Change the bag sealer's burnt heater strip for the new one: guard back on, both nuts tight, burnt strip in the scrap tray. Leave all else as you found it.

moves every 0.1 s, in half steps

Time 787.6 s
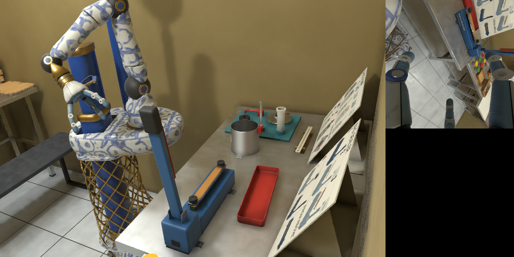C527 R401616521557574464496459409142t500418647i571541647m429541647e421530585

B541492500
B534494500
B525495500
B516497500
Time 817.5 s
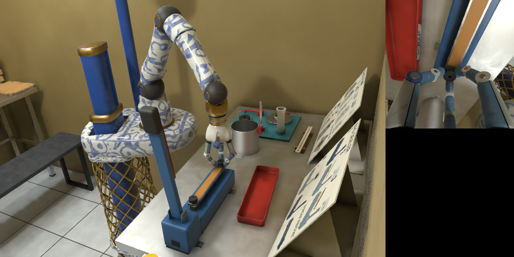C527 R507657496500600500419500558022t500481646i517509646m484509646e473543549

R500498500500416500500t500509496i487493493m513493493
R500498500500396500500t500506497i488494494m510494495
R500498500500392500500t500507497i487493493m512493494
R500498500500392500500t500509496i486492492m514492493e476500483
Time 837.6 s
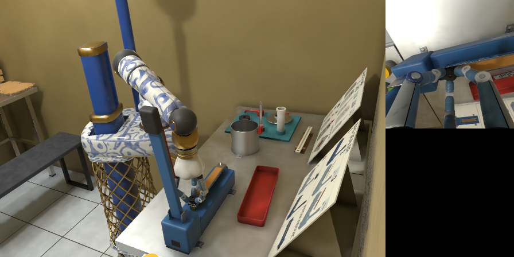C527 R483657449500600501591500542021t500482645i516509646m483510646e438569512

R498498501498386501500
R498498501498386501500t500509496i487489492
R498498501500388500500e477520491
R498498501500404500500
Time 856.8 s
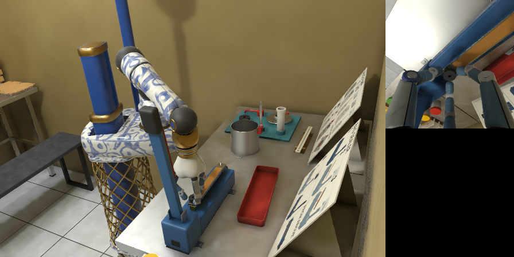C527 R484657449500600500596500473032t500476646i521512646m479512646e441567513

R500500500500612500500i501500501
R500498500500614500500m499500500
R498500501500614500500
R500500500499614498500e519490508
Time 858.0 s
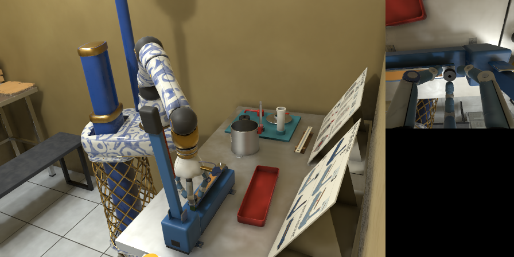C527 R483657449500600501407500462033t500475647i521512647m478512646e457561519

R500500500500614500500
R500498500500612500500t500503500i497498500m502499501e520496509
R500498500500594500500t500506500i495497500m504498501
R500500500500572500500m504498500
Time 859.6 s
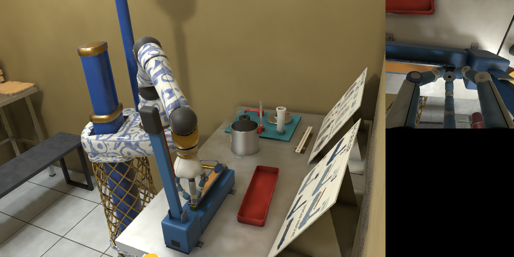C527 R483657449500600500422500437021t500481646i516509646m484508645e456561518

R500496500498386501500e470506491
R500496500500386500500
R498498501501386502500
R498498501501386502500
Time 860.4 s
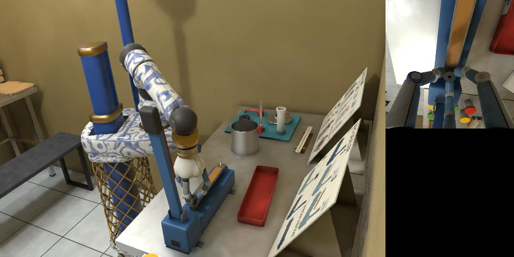C527 R484657449500600500569500428021t500482646i516509646m484509646e444565514

R500496500500386500500
R500498500500386500500
R500498500500386500500e475516489
R500498500498386501500
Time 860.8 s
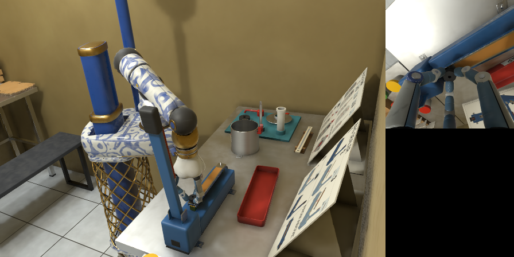C527 R484657449500600500599500513021t500482646i516509646m484509646e440568513

R500498500498386501500
R500498500500386500500e478520489
R500498500500386500500
R503496500500386500500
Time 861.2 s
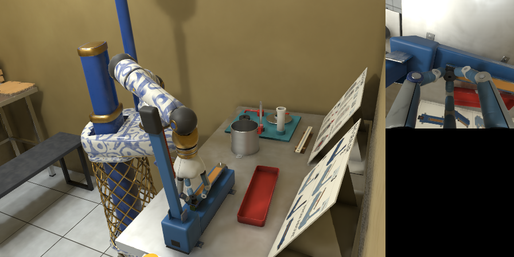C527 R484657449500600500566500576021t500482646i516509646m484509646e435571511

R503496500500390500500t500508496i490493495m511494495
R501498502500406500500t500503499i496497499m504498499e482520491
R501498502500434500500t500499500i500501500m499500500
R500500500500502500500t500499500i501501500m499500500
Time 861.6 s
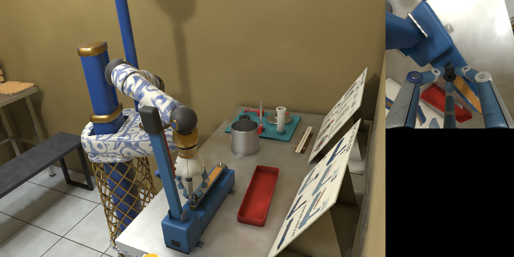C527 R484656449500600500504500600024t500480647i517510647m483510646e432575509

R500500500500568500500t500498499i501501499m498501499
R500500500500604500500i502501499
R500498500500608500500t500502500i498499500m502499500
R500498500500592500500t500507498i491495497m508495497e512486505
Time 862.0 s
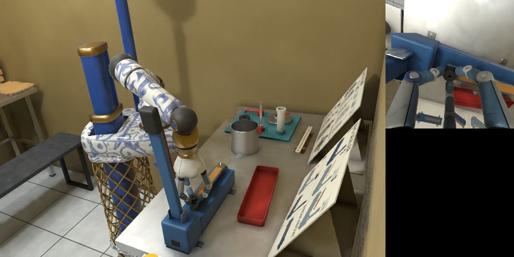C527 R484656449500600500561500579026t500479646i518511646m482510645e436571511

R500498500500572500500t500512496i485491494m514492494
R500500500500542500500t500513494i484491491m515492492
R500500500i486491492
hold
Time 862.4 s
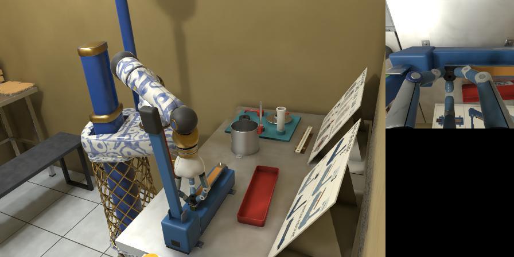C527 R484656449500600500584500554021t500482646i516510646m484509645e437570511

Rt500511495
R500500500500492500500
R500500500500456500500
R500500500500416500500
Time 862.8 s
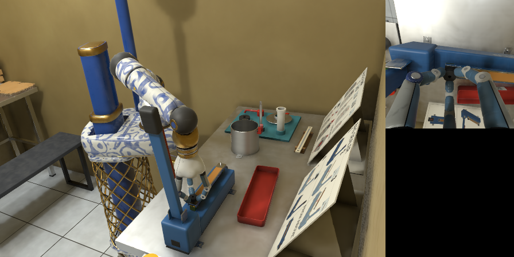C527 R484656449500600500571500570021t500482646i516509646m484509645e436570511

R500498500500394500500e480520491
R500498500500394500500
R500496500500408500500
R500496500500428500500
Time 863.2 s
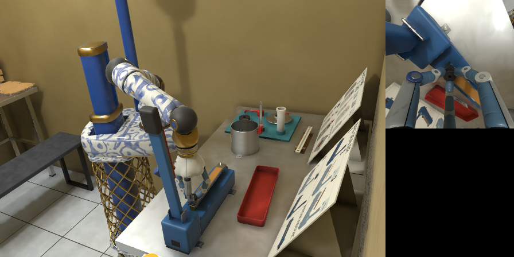C527 R484656449500600500515500599021t500482646i516509646m484509645e433574509

R501498502500458500500
hold
hold
hold
R500488500
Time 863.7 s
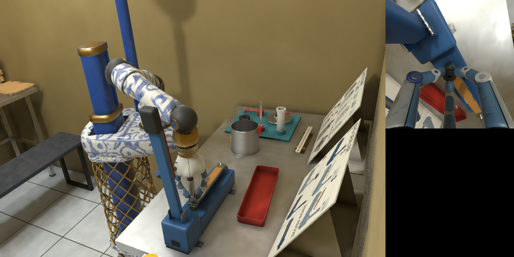C527 R484656449500600500496500600021t500482646i516509646m484509645e432574509

R500476500
R498464501
R496458501497504500500
R479460507489518496500e468466527
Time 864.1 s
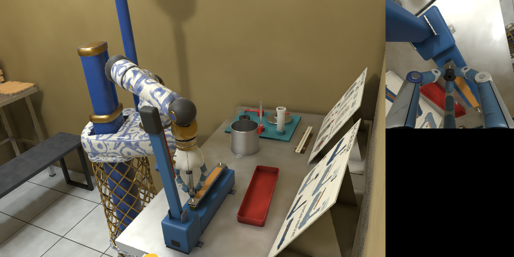C527 R484650449500600500497500600021t500482646i516509646m484509645e432571511

R460470512481532490500e443448547
R447482515474540485500e434438562
R444492517474544480500
R444498517475544479500
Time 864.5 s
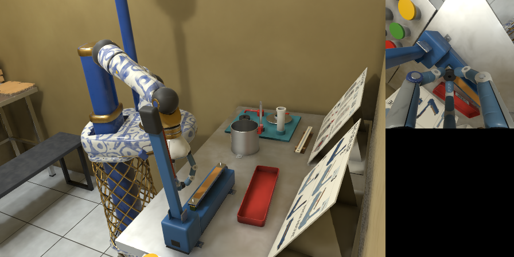C527 R474645451507598482525516596021t500482646i516509646m484509645e420559523

R440502515477546478500
R433510513480552472500
R428522510487558469500
R429542499504562476500
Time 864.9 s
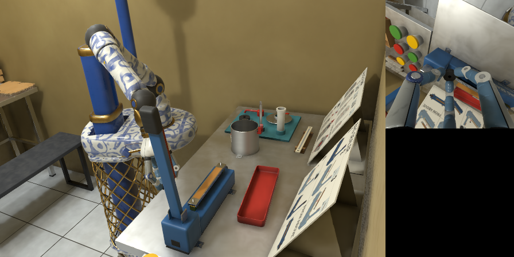C527 R463646454514593465556521580021t500482646i516509646m484509645e413550536

R442560486520558483500
R461566478531546493500
R474562475533534502500
R484558477535528508500
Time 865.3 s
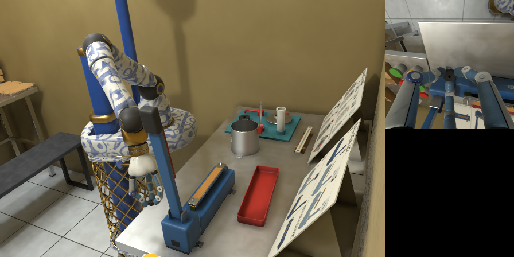C527 R451660450510597477585504553021t500482646i516509646m484509645e413558527

R487558477533526509500e521570431
R488558479529522510500e523570437
R492556484523518509500
R495548491514510507500
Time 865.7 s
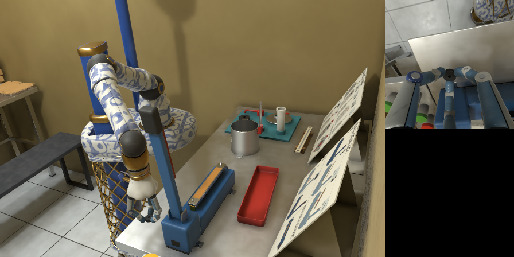C527 R448672447502600498592499538021t500482646i516509646m484509645e417572514

R496536495505504503500
R499518498
hold
R501500502498500501500
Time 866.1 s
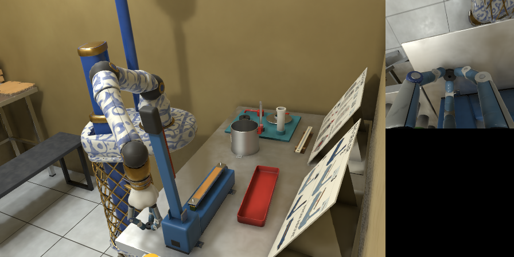C527 R448677446500600500593499537021t500482646i516509646m484509645e418576511

hold
hold
Ri487490492m514493493
R500502500
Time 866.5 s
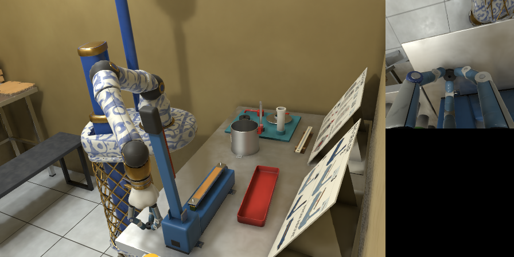C527 R448677446500600500593500536021t500482646i516509646m484509645e419576512

R500506500
R500510500
R500510500
R502508499
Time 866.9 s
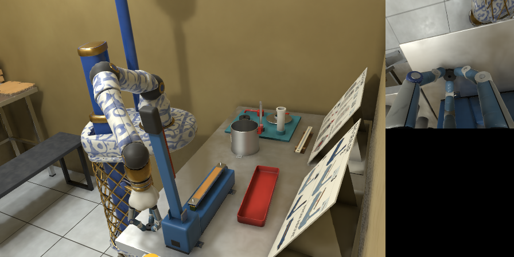C527 R448679446500600500593500536021t500482646i516509646m484509645e419577511

R502506499
R500498500
R500498500
hold
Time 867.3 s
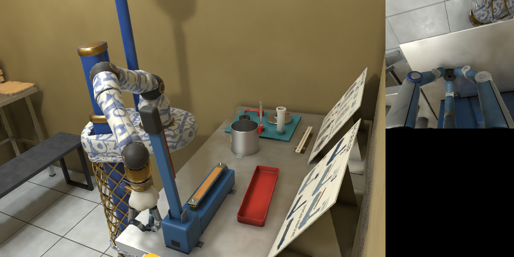C527 R448679446500600500593500536021t500482646i516509645m484509645e419577511

hold
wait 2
Rt500507497i491495496m508495497
R500498500t500501500i498499500m501499500
Rt500499500i501500500m499500500
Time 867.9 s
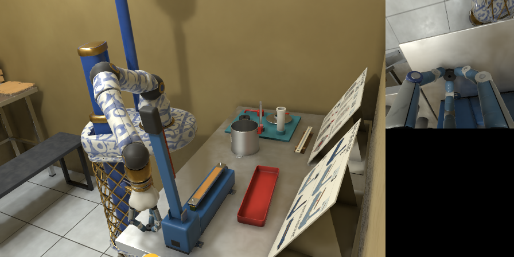C527 R448679446500600500593500536021t500481646i516509646m484509646e419577511

Rt500499500i501500500m499501500
Rt500498499i502500499m499501499
Rt500498499i502501499m498501499
Rt500492500i507504500m494504500
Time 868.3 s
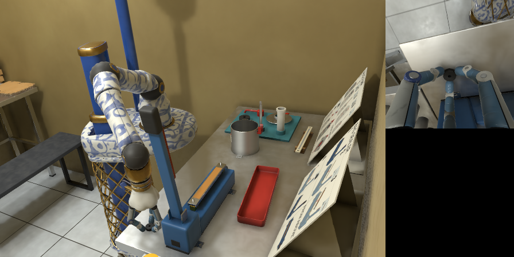C527 R448679446500600500593500536026t500478646i519510646m482510645e419577511

Rm494504501
hold
R500496500m497502501
R501476502
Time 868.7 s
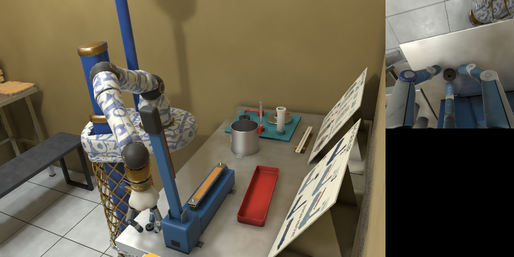C527 R448679446500600500593500536040t500471646i525514646m476514646e419577511

R503454503499504498500t500498500i502502500m498501500
R510434515492514496500m498501500
R517420527484524493500t500497500i503502500m497502500
R525416539477532488500
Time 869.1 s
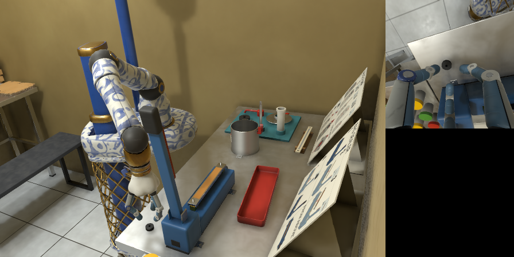C527 R450666449502600493596500528045t500469646i527515646m474515646e419565518

R528418547474538485500t500497500i503502500m497502500
R533420550472540482500t500497500m497502500
R538422552475542479500t500497500i503502500m497502500
R550432555483540480500t500497500m497501500e534434589
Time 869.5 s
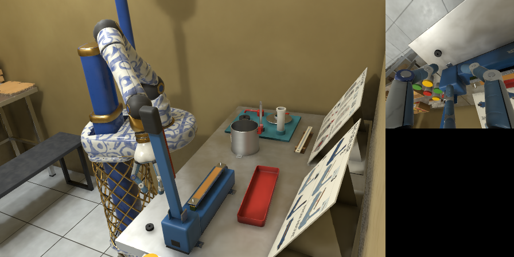C527 R456651457508596474600492504052t500466646i529517646m471517646e423545538

R564444556492538481500t500497500i503502500m497501500e543448574
R580462553501536486500m498501500e551464549
R589480551511532491500t500498500
R595498546519524495500
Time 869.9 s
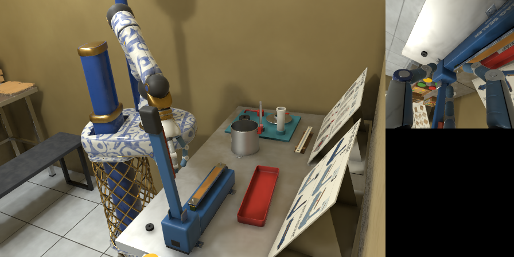C527 R470641468511594467596481477058t500463646i532519646m468518646e433537549

R595512541524520501500
R593522538529516504500
R589526533531512506500
R577526527526510507500
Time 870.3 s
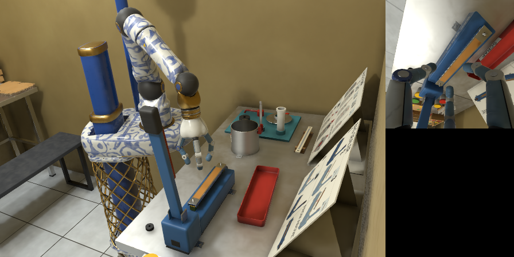C527 R491645478505599486591490460059t500462646i533519646m468519646e442541540

R565524522522508505500
R550520516517506504500
R536514512513504503500
R519508508507502502500e506516479
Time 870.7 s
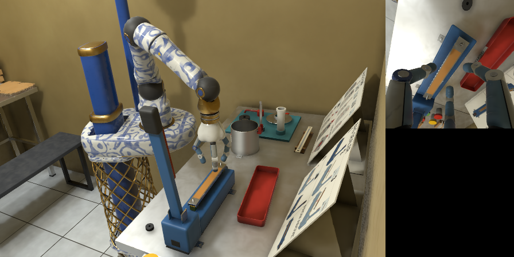C527 R501649482500600498589499455059t500462646i533519646m468519646e449548531

Re497508490
hold
hold
hold
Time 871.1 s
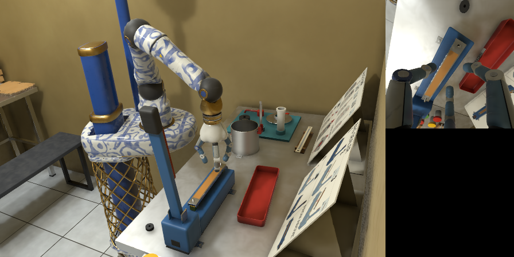C527 R503649483500600500589500454059t500462646i533519646m468519646e448549530

R492506484
R483512467
R475520453
R475524451
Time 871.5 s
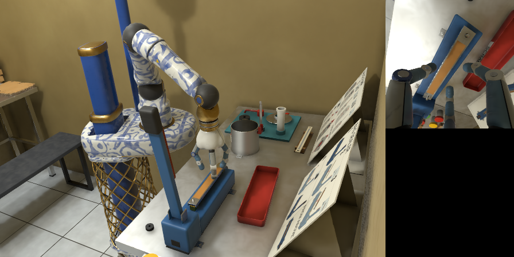C527 R499652476500600500589500454059t500462646i533519646m468519646e447551527

R482532463
R489538478
R495534491
R499524498
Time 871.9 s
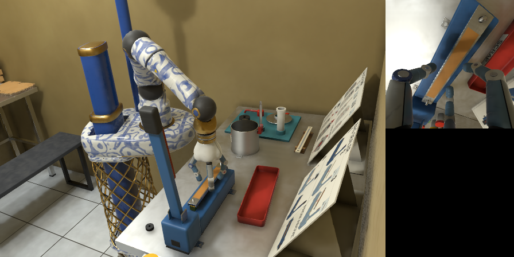C527 R497659471500600500589500454059t500462646i533519646m468519646e447556522

R500512500
hold
R500500500
Rt500502500i498499500m502499500
R501500502502500499500t500508500i493496500m507496500
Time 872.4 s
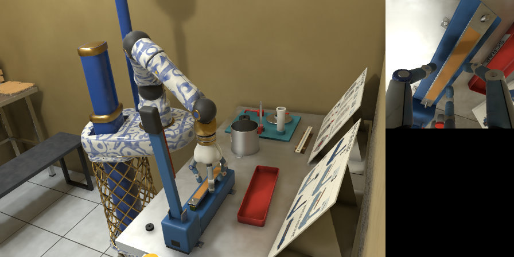C527 R497661471500600500589500454057t500463646i532519646m468518646e448557521

Rt500511500i490494500m510494500
Rt500511500i490494500m510494500
Rt500511500i490494500m510494500
Rt500501500m501500500
